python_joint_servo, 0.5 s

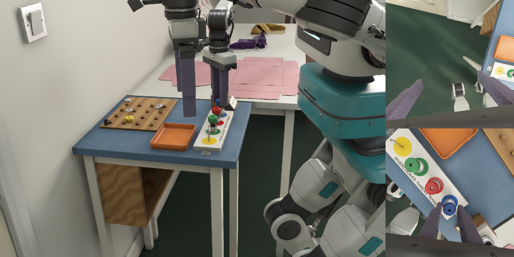R joints 109 64 -115 132 -89 79 -136, 335 -250 70, 0 0 -100, 38 -93 0, 35. L joints 118 33 -99 87 -67 98 -126, 481 166 258, 0 0 -100, 0 -100 0, 128. Torso joints 281. Base. Camera 544 917 561, -9 -89 -45, -99 12 -4
right.servo_j([1.897, 1.116, -1.999, 2.302, -1.553, 1.378, -2.374])
right.gripper.move(0.035)
left.servo_j([2.052, 0.578, -1.719, 1.520, -1.176, 1.710, -2.202])
left.gripper.move(0.128)
torso.move(0.281)
base.move(0.000, 0.000, 0.000)

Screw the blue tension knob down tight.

right.servo_j([1.892, 1.114, -1.996, 2.302, -1.556, 1.376, -2.856])
right.gripper.move(0.021)
left.servo_j([2.051, 0.578, -1.720, 1.521, -1.176, 1.708, -2.202])
